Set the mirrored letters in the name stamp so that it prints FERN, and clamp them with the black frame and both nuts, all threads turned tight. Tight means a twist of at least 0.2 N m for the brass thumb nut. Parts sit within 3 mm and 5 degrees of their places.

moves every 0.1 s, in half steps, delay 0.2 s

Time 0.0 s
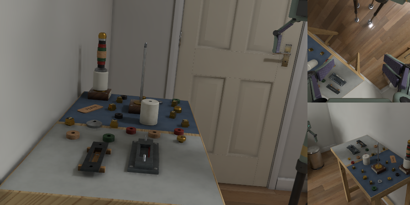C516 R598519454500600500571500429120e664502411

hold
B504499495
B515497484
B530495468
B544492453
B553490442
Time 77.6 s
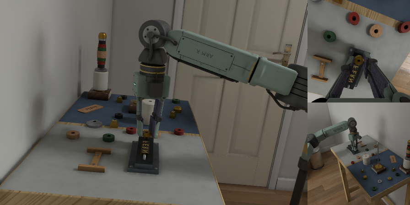C516 R504574444500600500600500500023e590533427

R502500499498614500500
R502500499500612498500
R502500499500614498500
R502500499500614500500
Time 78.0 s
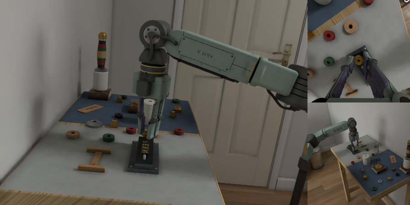C516 R504574444500600500567500426023e590534426

R502500499500614500500
R502500499500606500500
R502500499500566500500
hold
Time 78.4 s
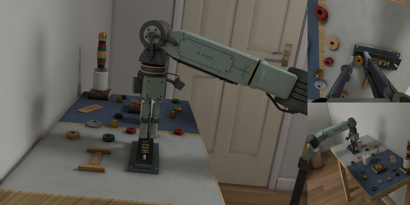C516 R504574444499600500502500400023e590536426

hold
hold
R500500500500500500500
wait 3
R500500500500500500510
hold
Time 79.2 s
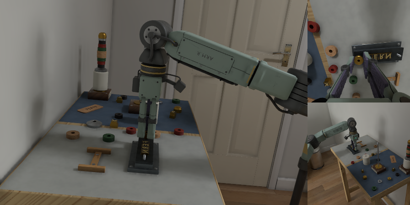C516 R504574444499600500491500400023e590536426

hold
hold
R500498500500482500500
R500498500500440498500
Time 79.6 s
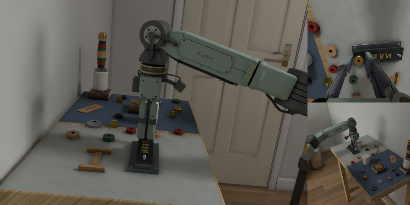C516 R504574444499600500491500400034e590536426

R500498500500404498500e505472505
R500498500499388498500
R500498498498388500500
R500500500500388502500
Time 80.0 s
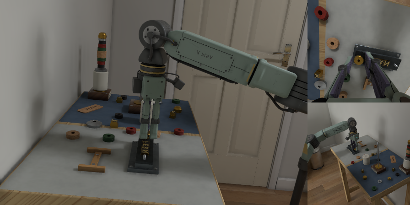C516 R504574444500600500540500408033e590532427

R500500500500386502500
R500498500500388500500
R500500500500388500500
R500502500500386500500
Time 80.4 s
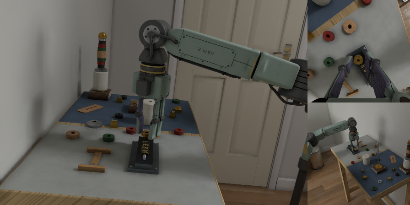C516 R504573444500600499594500467033e591529427

R500500500500384500500
R500498500500386500500
R500500498500386500500
R500500500500386502500
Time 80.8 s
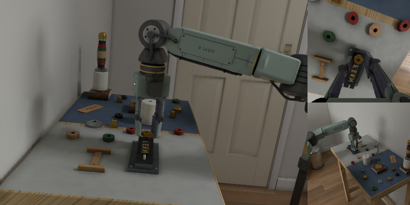C516 R504573444501600500587500548033e592527428

R500500500500388502500
R500500500500390500500
R500500500500386500500
R500500500500386500500
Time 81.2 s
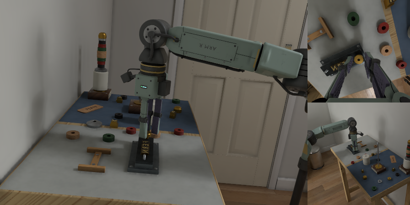C516 R504573444500600500523500597033e593523429

R502500500500388500500
R500500500500388500500e503490503
R500500500500386500500
R500500500500390500500e499506498
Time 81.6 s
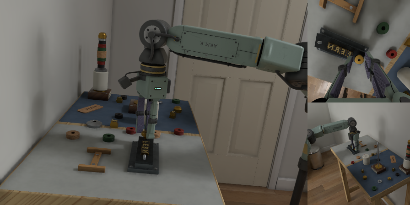C516 R504574444500600500434500575033e593520430

R500498500500388500500e499512496
R500500500500386500500
R500500500500388500500e500498500
R501500502500386500500e499504498
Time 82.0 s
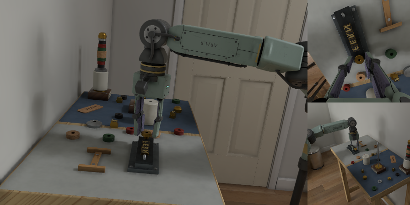C516 R504574444500600500401500513033e593521430

R500502500500388500500
R500500500500386500500
R500498500500404500500
R500500500500446500500
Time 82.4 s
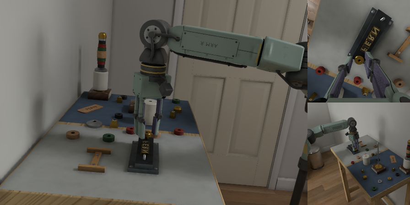C516 R504574444500600500424500435033e593519430

hold
hold
R500500500500502500485
hold
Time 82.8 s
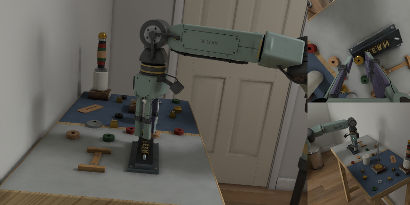C516 R504574444500600500450500413033e594518431

hold
hold
R500500500
hold
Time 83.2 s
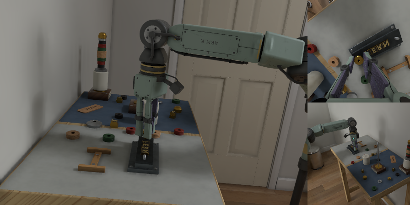C516 R504574444500600500450500414024e594518431

R500500500500516500492
R500500500500560500500
R500500500500596500500
R500500500500610500500
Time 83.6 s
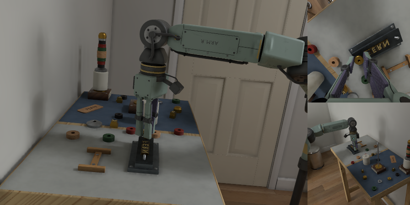C516 R504574444500600500434500425023e593519430

R500500500500610500504
R502500500500612500500
R502500500500612498500
R502500500500612498500
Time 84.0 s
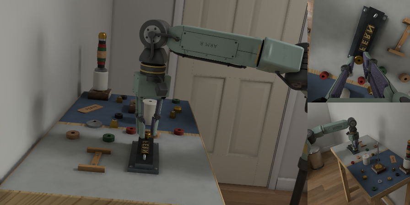C516 R504574444500600500401500487023e593523429

R502500500500614498500
R502500500500612500500
R502500500500612500500
R502500500500614498500
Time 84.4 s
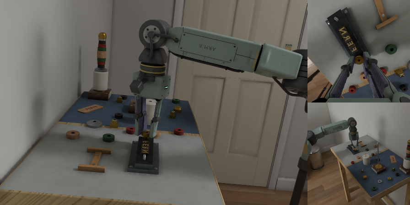C516 R504574444500600500423500564023e592526428

R502500500500612498500
R502500500500612498500
R502500500500614498500
R504500501500612498500
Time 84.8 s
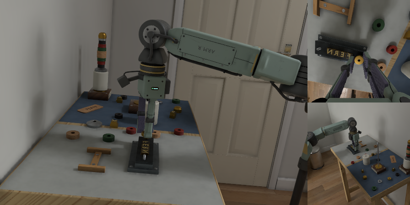C516 R504574444500600500507500600023e591529427

R504500499500612500500
R504500499500612498500
R502500499500612498500
R502500499500612498500
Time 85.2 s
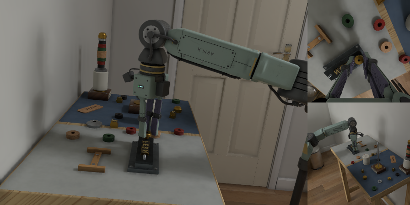C516 R504574444499600500572501569023e591531427

R502500499500614498500
R504500499500612498500
R504500499500612500500e500500498
R502500499500612500500e502490500
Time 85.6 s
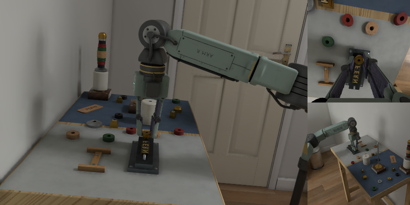C516 R504574444500600500599500483023e590534427

R502500499498612500500
R502500499498614500500
R502500499500610498500
R502500499500612498500
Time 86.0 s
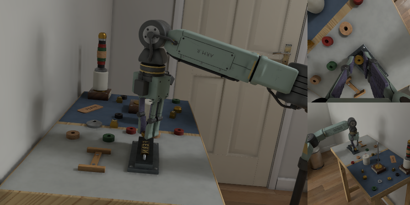C516 R504574444499600500562500421023e590533427

R502500499500596500500
R502500499500554500500
R502500499500518500500
hold
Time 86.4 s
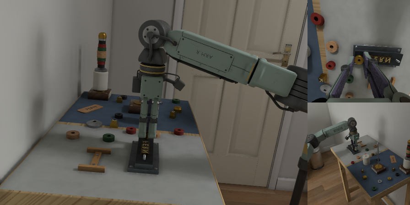C516 R504574444500600500495500400023e590535427

hold
R500500500500500500500
hold
hold
hold
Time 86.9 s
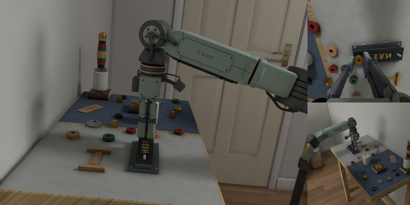C516 R504574444500600500491500400023e590535426

R500500500500498500510
hold
R500500500500500500500
hold
R500500500500490500500
R500500498498448500500
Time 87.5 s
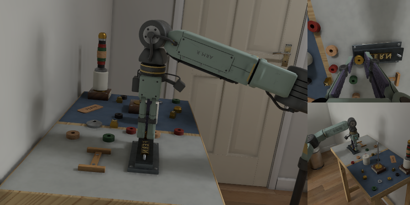C516 R504574444500600500491500400033e590535426

R500500498498408500500
R500500500500392500500
R500500500502388500500
R500500500500388500500
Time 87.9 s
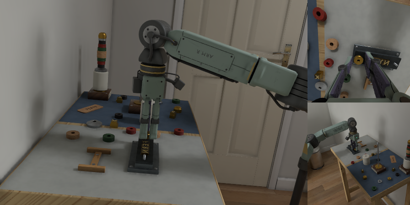C516 R504574444500600499536499407033e590533427

R500498500500386500500
R500498500500388500500
R500500498500386500500
R500502500500386500500
